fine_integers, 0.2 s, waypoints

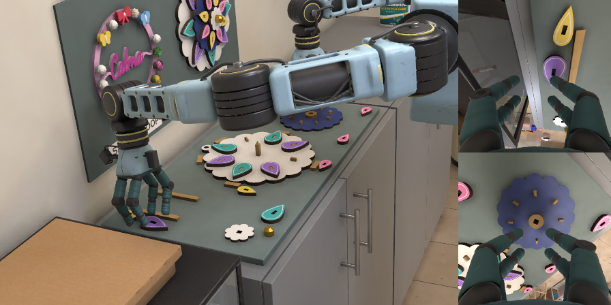R 438 -225 76, -5 7 -100, -83 -56 0, 33, tips 19 -25 131, 19 25 131, -19 24 131, -19 -25 131. L 543 361 64, -17 17 -97, -13 -98 -15, 45, tips 18 31 131, 19 -31 131, -19 -31 131, -19 30 131. Base. Camera -179 1299 747, 44 -78 -44, -89 -45 -9
43783,-22476,7598,-27389,14633,1154,3343,1858,-2488,13102,1857,2475,13079,-1857,2443,13055,-1857,-2479,13096,54273,36113,6442,-29579,1696,2775,4515,1840,3076,13066,1857,-3059,13127,-1857,-3097,13084,-1857,3016,13066,0,0,0

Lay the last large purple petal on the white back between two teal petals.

43579,-22766,5865,-27516,14331,1165,3380,1858,-2500,13156,1857,2483,13077,-1857,2485,13053,-1857,-2481,13094,54379,36254,6235,-29416,1917,2881,4479,1840,3092,13062,1857,-3027,13124,-1857,-3066,13090,-1857,2991,13059,5,-10,0
